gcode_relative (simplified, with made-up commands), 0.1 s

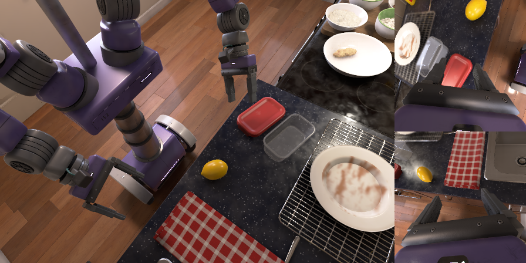R 442 -255 141, 65 21 -73, 30 -95 -1, 94. L 513 164 118, 47 -46 -75, -87 -11 -48, 65. Camera 698 -237 685, -35 35 -87, 80 59 -9

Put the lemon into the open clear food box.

T2 G91 G1 X1.4 Y-16.0 Z-1.6 A-1.5 B1.9 C2.9 S68.4
